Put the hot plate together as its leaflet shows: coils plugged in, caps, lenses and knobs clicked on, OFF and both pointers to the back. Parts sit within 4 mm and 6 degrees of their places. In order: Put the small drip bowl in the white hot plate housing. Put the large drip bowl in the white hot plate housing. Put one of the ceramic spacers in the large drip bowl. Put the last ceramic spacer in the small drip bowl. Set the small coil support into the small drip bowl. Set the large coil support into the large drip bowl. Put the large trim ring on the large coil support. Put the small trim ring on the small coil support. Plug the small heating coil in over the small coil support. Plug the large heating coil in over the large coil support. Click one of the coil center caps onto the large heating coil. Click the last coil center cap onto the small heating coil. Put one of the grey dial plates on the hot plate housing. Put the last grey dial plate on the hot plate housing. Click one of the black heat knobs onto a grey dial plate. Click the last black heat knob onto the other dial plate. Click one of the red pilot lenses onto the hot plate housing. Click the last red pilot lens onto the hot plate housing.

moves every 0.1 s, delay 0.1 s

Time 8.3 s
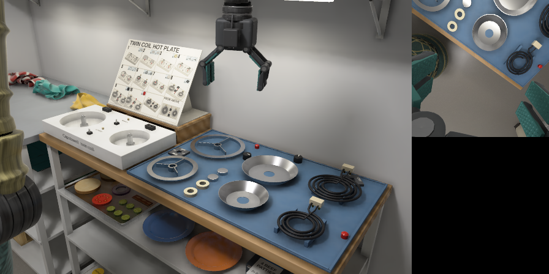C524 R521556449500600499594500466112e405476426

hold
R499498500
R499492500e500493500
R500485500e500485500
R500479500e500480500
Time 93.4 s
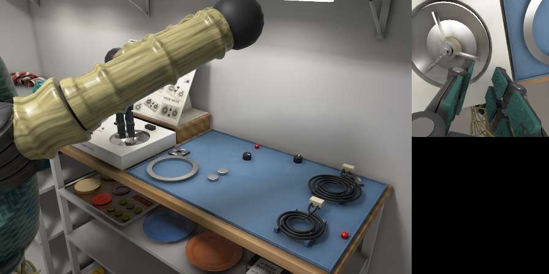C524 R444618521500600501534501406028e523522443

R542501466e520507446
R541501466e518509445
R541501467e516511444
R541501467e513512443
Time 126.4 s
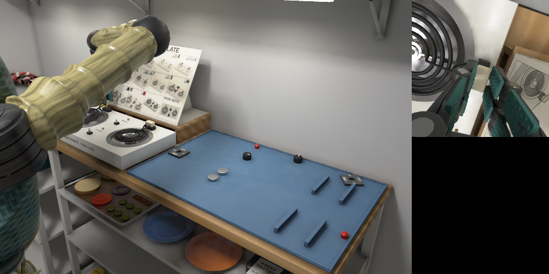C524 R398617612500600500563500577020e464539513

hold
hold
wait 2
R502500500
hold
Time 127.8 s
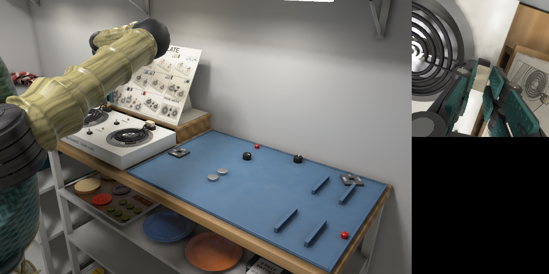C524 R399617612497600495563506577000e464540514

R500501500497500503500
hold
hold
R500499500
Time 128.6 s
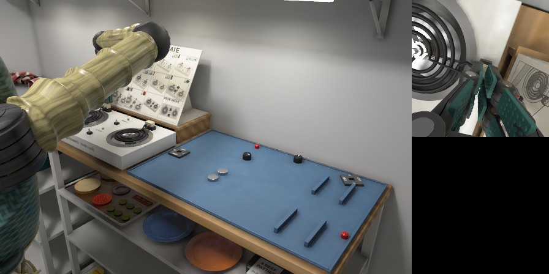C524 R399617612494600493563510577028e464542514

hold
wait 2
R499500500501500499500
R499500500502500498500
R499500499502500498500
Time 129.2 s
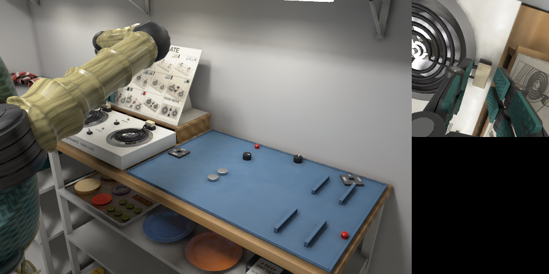C524 R399617612495600494563508577032e464541514

R500501499502500498500
R500501500502500498500
R500501500502500498500
R500501500502500498500
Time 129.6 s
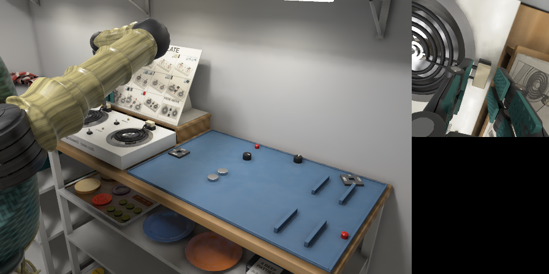C524 R399617612498600497563504577032e464539513

R500501500502500499500
R499502499502500499500
R500504499
R500506500
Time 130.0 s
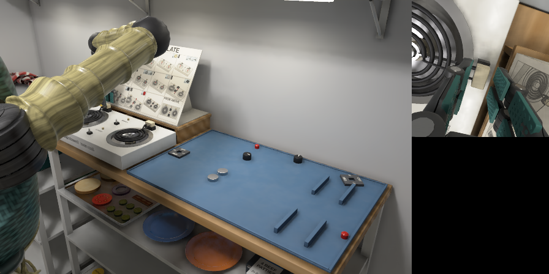C524 R399619612500600500563500577032e464539513

R500506500
hold
R500500500
hold
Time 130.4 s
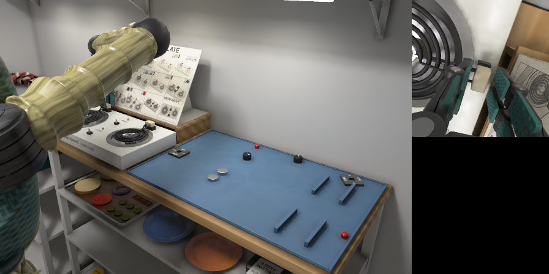C524 R399620612500600500563500577032e464539513

hold
hold
hold
R499500500
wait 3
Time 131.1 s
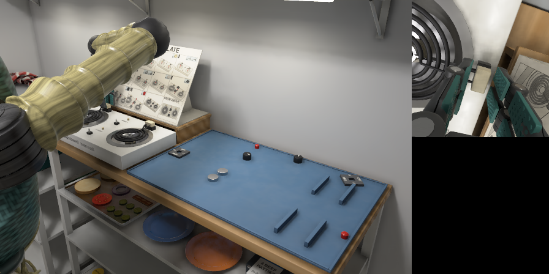C524 R399620612500600500563500577032e464539513

R500499500500500500468
hold
hold
hold
hold
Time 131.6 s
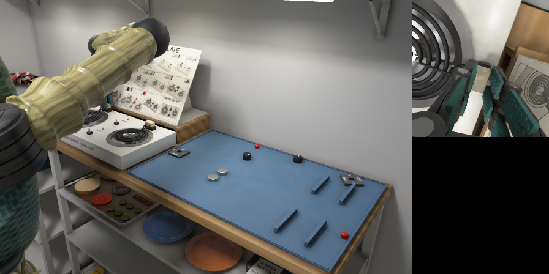C524 R399620612500600500563500577020e464539513

hold
R500501500
R500503500
R500505500
R500507499e502505500
R500508499e502505500
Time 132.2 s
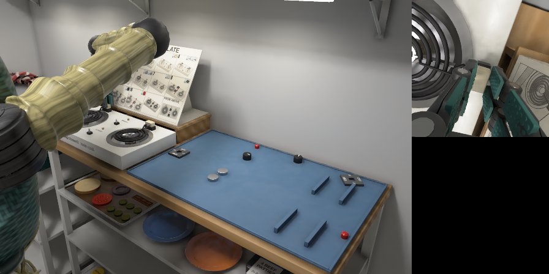C524 R399621612500600500563500577020e464540513

Re501505501
hold
hold
R500505499
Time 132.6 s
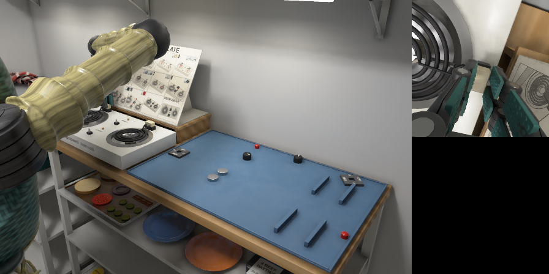C524 R399621612500600500563500577020e464540513

R500503499
R500500499
R500498499
R500497499
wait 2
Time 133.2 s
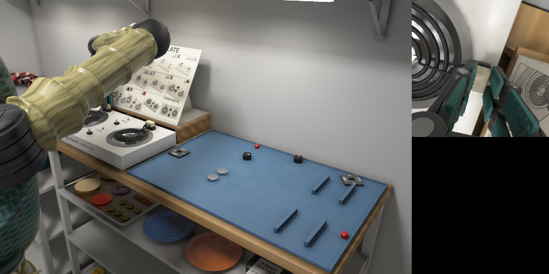C524 R399621612500600500563500577020e464540513

R500497499500500500528
hold
hold
hold
hold
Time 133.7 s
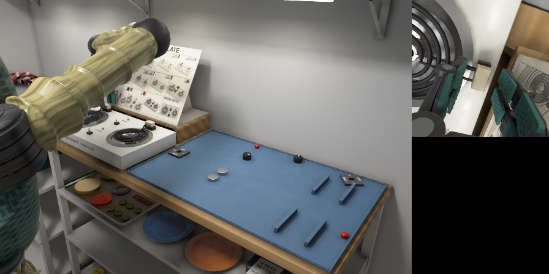C524 R399620611500600500563500577048e464539513

hold
R500494500
R501483499
R508477492500503500500e510487492
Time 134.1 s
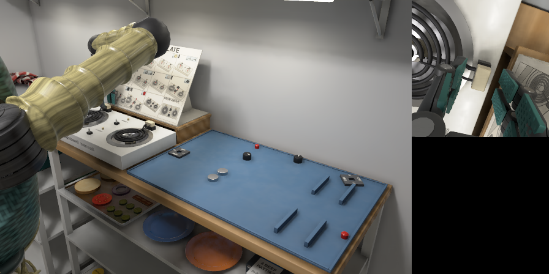C524 R399618612500600500563500577048e464537513

R520479480500507500500e524485484
R532488471500509500500e534483476
R538496466500511500500e539486472
R539501464499513500500e541490469
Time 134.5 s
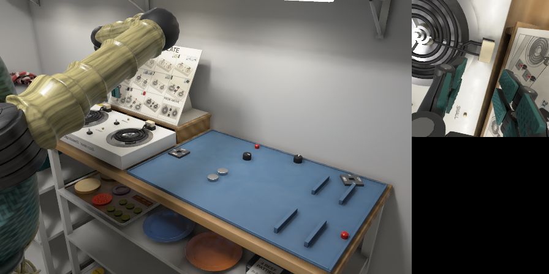C524 R409611602500600501571499570048e478530502

R539503463499513500500e539490468
R540503462499512500500e537490466
R541503462499513500500e536491464
R540504463499513500500e534493464
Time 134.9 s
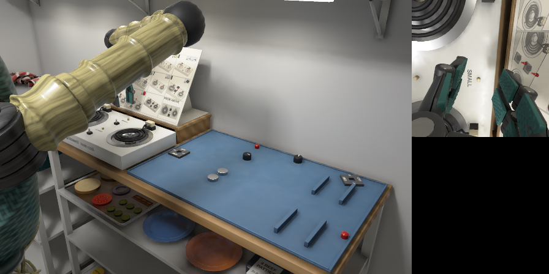C524 R427612586500600501584499555048e495526487

R540503464499512500500e532493463
R540503463499512500500e531494461
R540503462499513500500e529494459
R540503463499513500500e527496459
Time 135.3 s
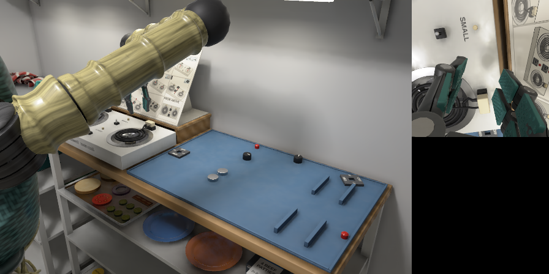C524 R444613569500600501593499538048e509523470

R540503463499513500500e526497458
R540504463499513500500e524498457
R540503463499512500500e523500456
R540503463499512500500e521500455
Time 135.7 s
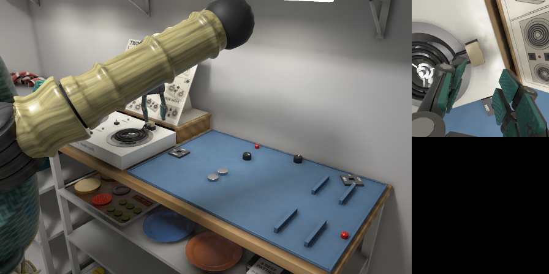C524 R462615553500600500598500518048e520522450

R540503463500513500500e519500454
R540503463499513500500e517502454
R540502464499512500500e515503454
R539503464499512499500e514506454
